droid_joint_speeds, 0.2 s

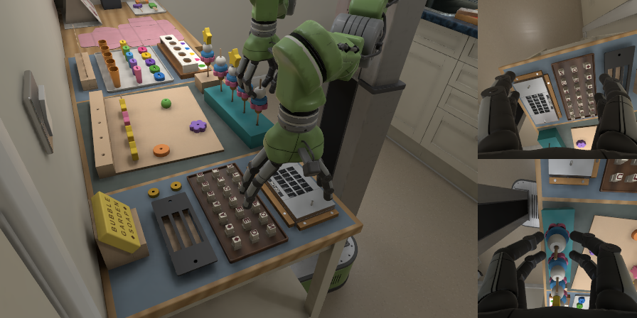R joints -57 -35 71 78 108 160 157, 252 65 161, -2 -5 -100, 99 16 -3, 40, tips 18 -28 147, 18 28 146, -18 28 146, -18 -28 146. L joints 40 -32 75 67 125 141 -106, 347 425 147, 0 0 -100, 98 -18 0, 126, tips 18 74 147, 18 -74 147, -18 -74 147, -18 74 147. Torso joints 847. Base. Camera 581 799 576, -27 -72 -64, -94 34 2

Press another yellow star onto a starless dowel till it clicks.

[0.01, -0.36, 0.64, -0.03, -0.24, 0.26, -0.25, 0.69, 0.000, 0.000, 0.000, 0.000, 0.000, 0.000, 0.000, 0.000, 0.000, 0.000, 0.000, 0.000, 0.00, 0.00, 0.00, 0.00, 0.00, 0.00, 0.00, 0.00, 0.000, 0.000, 0.000, 0.000, 0.000, 0.000, 0.000, 0.000, 0.000, 0.000, 0.000, 0.000, 0.000, 0.000, 0.000, 0.00]
